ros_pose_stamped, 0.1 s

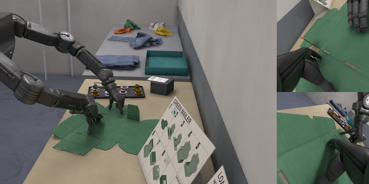R 513 -75 -2, 1 2 -100, 14 99 2, 81, tips 11 -31 89, 18 110 90, 2 111 91, -11 111 88, -26 106 69. L 626 106 12, -1 0 -100, -70 71 0, 61, tips 12 11 103, 13 -89 104, 5 -37 62, -8 -34 56, -17 -33 50. Base. Camera 677 -1642 787, 4 93 -36, 100 -3 2
right_pose: {position: {x: 0.5134, y: -0.0752, z: -0.0024}, orientation: {x: 0.071, y: 0.997, z: 0.010, w: 0.005}}
right_gripper: {position: 0.0806}
right_thumb: {thumb_x: 0.0110, thumb_y: -0.0306, thumb_z: 0.0888}
right_index: {index_x: 0.0180, index_y: 0.1105, index_z: 0.0895}
right_middle: {middle_x: 0.0020, middle_y: 0.1115, middle_z: 0.0907}
right_ring: {ring_x: -0.0107, ring_y: 0.1111, ring_z: 0.0880}
right_little: {little_x: -0.0260, little_y: 0.1057, little_z: 0.0692}
left_pose: {position: {x: 0.6257, y: 0.1063, z: 0.0116}, orientation: {x: 0.378, y: -0.926, z: 0.000, w: 0.006}}
left_gripper: {position: 0.0612}
left_thumb: {thumb_x: 0.0123, thumb_y: 0.0109, thumb_z: 0.1030}
left_index: {index_x: 0.0131, index_y: -0.0890, index_z: 0.1037}
left_middle: {middle_x: 0.0051, middle_y: -0.0369, middle_z: 0.0624}
left_ring: {ring_x: -0.0082, ring_y: -0.0343, ring_z: 0.0556}
left_little: {little_x: -0.0174, little_y: -0.0328, little_z: 0.0501}
base: {forward: 0.0000, left: 0.0000, turn_left: 0.000}

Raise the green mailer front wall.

right_pose: {position: {x: 0.5105, y: -0.0752, z: -0.0099}, orientation: {x: 0.053, y: 0.999, z: 0.001, w: 0.003}}
right_thumb: {thumb_x: 0.0064, thumb_y: -0.0206, thumb_z: 0.0953}
right_index: {index_x: 0.0172, index_y: 0.1103, index_z: 0.0896}
right_middle: {middle_x: -0.0006, middle_y: 0.0994, middle_z: 0.0972}
right_ring: {ring_x: -0.0106, ring_y: 0.1106, ring_z: 0.0876}
right_little: {little_x: -0.0257, little_y: 0.1058, little_z: 0.0691}
left_pose: {position: {x: 0.6179, y: 0.1113, z: 0.0020}, orientation: {x: 0.394, y: -0.919, z: -0.002, w: 0.002}}
left_gripper: {position: 0.0608}
left_thumb: {thumb_x: 0.0128, thumb_y: 0.0102, thumb_z: 0.1039}
left_index: {index_x: 0.0132, index_y: -0.0890, index_z: 0.1037}
left_middle: {middle_x: 0.0051, middle_y: -0.0369, middle_z: 0.0617}
left_ring: {ring_x: -0.0083, ring_y: -0.0344, ring_z: 0.0556}
left_little: {little_x: -0.0171, little_y: -0.0328, little_z: 0.0502}
